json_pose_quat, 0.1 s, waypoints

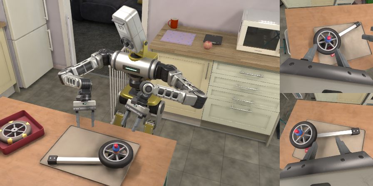R 581 -22 186, 53 34 -78, 53 -85 0, 60. L 518 190 217, 57 -17 -80, -30 -96 0, 60. Base. Camera 1440 645 1118, -76 -33 -56, -42 91 4
{"right": {"position": [0.581, -0.022, 0.186], "rotation": [0.094, -0.905, -0.262, -0.321], "gripper": 0.060}, "left": {"position": [0.518, 0.190, 0.217], "rotation": [0.045, 0.939, -0.143, 0.309], "gripper": 0.060}, "base": [0.000, 0.000, 0.000]}

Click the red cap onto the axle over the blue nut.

{"done": true}
